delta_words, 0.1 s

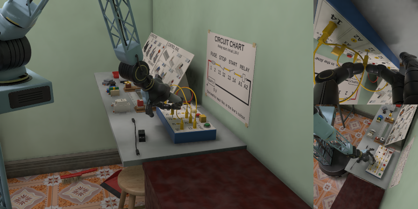R 59 464 1257, 50 69 52, -82 20 53, 3, tips 0 -16 159, 30 95 176, 0 10 160, -30 94 176. Camera 565, 0 34 94, 100 0 0

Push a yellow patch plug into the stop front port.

R right 8 down 1 away 6 tipaway 0 close 3t500516489i500500500m500479486r500500500
